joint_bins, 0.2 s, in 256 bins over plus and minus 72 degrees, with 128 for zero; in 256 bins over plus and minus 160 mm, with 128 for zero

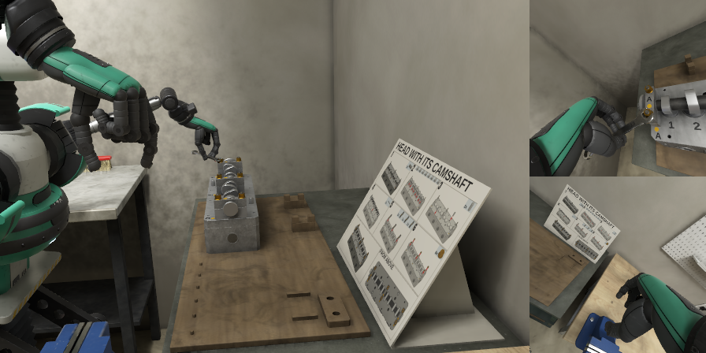R joints 117 88 -53 121 -81 106 -147, 347 -347 1215, 0 0 -100, 100 1 0, 30, tips 15 16 125, 15 78 126, 6 44 74, -10 40 66, -22 39 59. L joints 122 111 -97 106 67 -72 28, 393 616 1006, 4 2 -100, -83 -56 -4, 8, tips 15 -34 124, 24 -58 124, 5 -57 124, -10 -43 56, -22 -42 51. Torso joints 223. Base. Camera 492 -945 1341, 5 97 -26, 100 -6 -5

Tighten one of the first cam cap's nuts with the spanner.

128 128 128 128 128 128 128 81 128 128 128 128 128 128 128 128 128 128 128 128 128 128 128 128 126 128 121 138 133 112 1 128 128 128 128 128 128 128 128 128 128 128 128 128 128 128 128 128 128 128
